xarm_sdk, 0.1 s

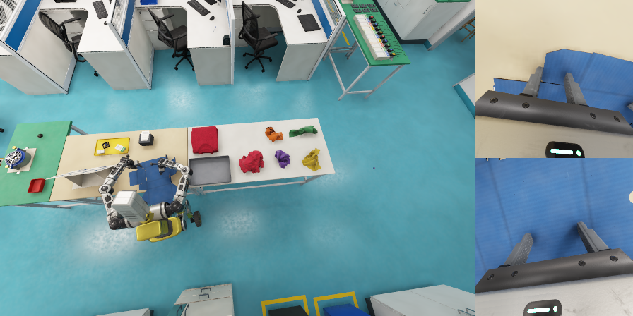R 496 -37 18, 0 42 -91, 100 0 0, 84. L 587 173 14, 0 -7 -100, 0 -100 7, 41. Base. Camera -150 -611 1682, 32 -13 -94, -28 -96 4
right.set_servo_cartesian([495.8, -37.1, 17.7, 179.9, -24.9, 90.1])
right.set_gripper_position(648)
left.set_servo_cartesian([586.7, 173.4, 14.0, 176.2, -0.1, 0.3])
left.set_gripper_position(313)
base.move(0.0, 0.0, 0.0)

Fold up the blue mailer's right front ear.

right.set_servo_cartesian([495.5, -37.9, 2.9, 180.1, -24.3, 90.1])
left.set_servo_cartesian([588.0, 167.6, 20.0, 174.5, -0.2, -0.2])
left.set_gripper_position(306)
